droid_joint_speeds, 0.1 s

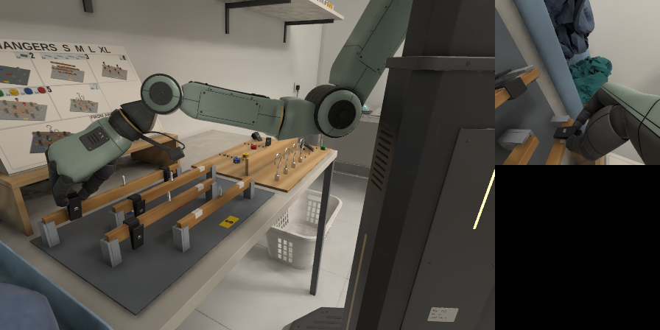R joints -102 21 81 12 -50 -64, -83 683 97, 26 55 -80, -87 49 6, 5, tips 20 40 149, 21 74 150, 8 54 76, -13 52 67. Torso joints 683. Base. Camera -544 335 346, 93 3 -36, 3 -100 2

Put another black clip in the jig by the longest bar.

[0.03, 0.00, -0.05, 0.07, 0.07, -0.17, 1.00, 0.000, 0.000, 0.000, 0.000, 0.000, 0.000, 0.000, 0.000, 0.000, 0.000, 0.000, 0.000, 0.000, 0.000, 0.000, 0.00]
